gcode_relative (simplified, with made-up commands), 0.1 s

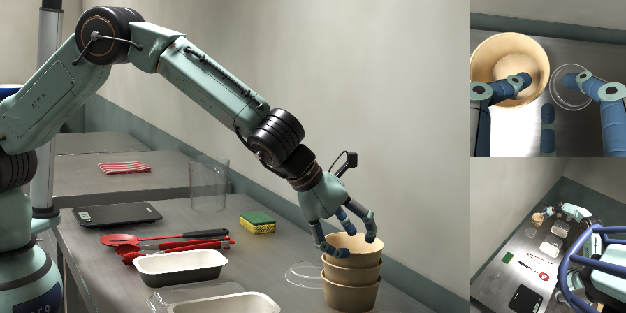R 682 125 153, 47 44 -77, 42 -88 -25, 43, tips 0 -30 147, 25 14 147, -25 15 146. Camera 913 -1011 532, -37 91 -20, 92 38 2

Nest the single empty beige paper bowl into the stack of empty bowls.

G91 G1 X-5.2 Y-6.7 Z15.5 A0.0 B0.0 C0.0 S49.1
